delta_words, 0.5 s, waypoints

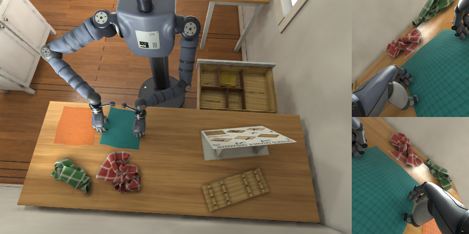R -447 1041 272, 0 100 -2, -5 -2 -100, 38, tips 15 21 125, 21 73 126, 4 74 126, -13 74 121, -27 76 109. L -228 1042 243, 0 100 -3, 23 3 97, 38, tips 15 -20 124, 21 -73 126, 4 -73 125, -13 -74 122, -27 -75 109. Base. Camera 1202, 1 95 30, 100 -1 0

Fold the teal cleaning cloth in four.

R down 1 close 13t500506500i500494500m500494500r500494500l500494500 L down 1 tipaway 0 close 12t500495501i500508500m500505500r500505500l500505500 B500500500
